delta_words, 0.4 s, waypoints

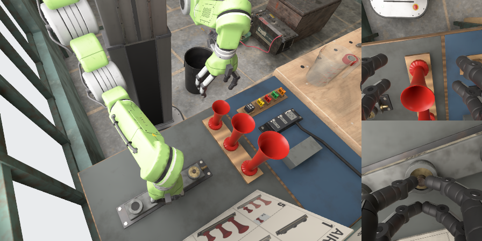R -26 657 124, 1 100 -4, 98 0 22, 6, tips 18 -11 146, 18 11 145, -18 6 143, -18 -6 143. L 134 552 458, 0 100 0, 93 0 36, 85, tips 18 50 147, 18 -50 147, -18 -50 147, -18 50 147. Base. Camera 715, 2 86 50, 100 -3 0

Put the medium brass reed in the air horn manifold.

R down 1 near 1 tipaway 0 open 4t500498500i500502500m500502500r500498500 L right 0 tipaway 0t500500500i500500499m500500499r500500499 B500500500
